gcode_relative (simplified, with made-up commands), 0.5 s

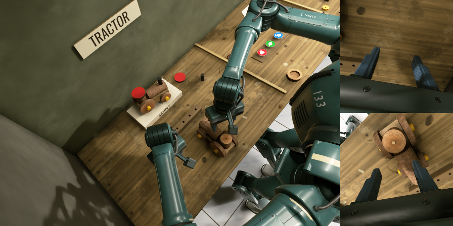R 320 116 133, -1 0 -100, 58 81 0, 56. L 403 319 138, 1 0 -100, 26 96 0, 58. Base. Camera 203 434 827, 38 -33 -86, -82 -55 -16

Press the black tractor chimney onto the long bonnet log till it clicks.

T1 G91 G1 X76.7 Y-75.8 Z-20.5 A-0.1 B-0.1 C2.7 S56.0
